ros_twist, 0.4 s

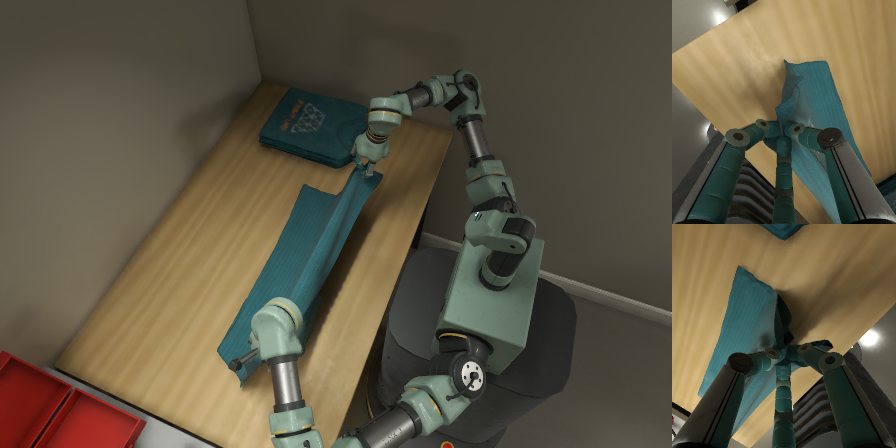R 428 -281 236, 22 0 -98, -98 1 -22, 3, tips 0 -6 147, 8 6 146, -11 6 146. L 447 303 236, 23 0 -97, 97 -1 23, 2, tips 0 7 146, 7 -7 146, -9 -5 143. Base. Camera 156 553 1297, 22 -50 -84, -93 -37 -3

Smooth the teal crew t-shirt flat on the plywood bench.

right_twist: {linear: {x: -0.006, y: -0.003, z: 0.167}, angular: {x: 0.00, y: -0.22, z: 0.00}}
right_gripper: {position: 0.036}
right_thumb: {thumb_x: 0.000, thumb_y: 0.000, thumb_z: 0.000}
right_index: {index_x: 0.000, index_y: 0.000, index_z: 0.000}
right_middle: {middle_x: 0.000, middle_y: 0.000, middle_z: 0.000}
left_twist: {linear: {x: -0.009, y: -0.002, z: 0.169}, angular: {x: -0.01, y: -0.21, z: 0.00}}
left_gripper: {position: 0.032}
left_thumb: {thumb_x: 0.000, thumb_y: 0.000, thumb_z: 0.000}
left_index: {index_x: 0.000, index_y: 0.000, index_z: 0.000}
left_middle: {middle_x: 0.000, middle_y: 0.000, middle_z: 0.000}
cmd_vel: {linear: {x: 0.000, y: 0.000}, angular: {z: 0.000}}
